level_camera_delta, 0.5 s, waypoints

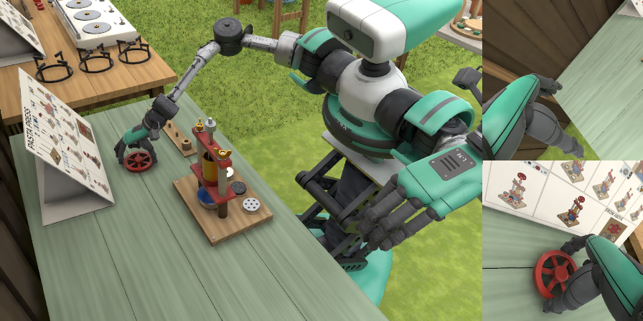R -305 811 898, 0 100 0, -100 0 0, 92, tips 15 -6 124, 24 100 125, 6 102 125, -10 40 66, -21 39 59. L 239 407 334, 0 100 0, 97 0 23, 96, tips 15 12 123, 21 -106 124, 4 -106 125, -13 -107 122, -28 -104 102. Base. Camera 1592, 2 67 74, 100 -3 0

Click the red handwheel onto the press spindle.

R501503500500500500478t501538499i499481502m500481500r500501497l500500498 L500500500 B500500500
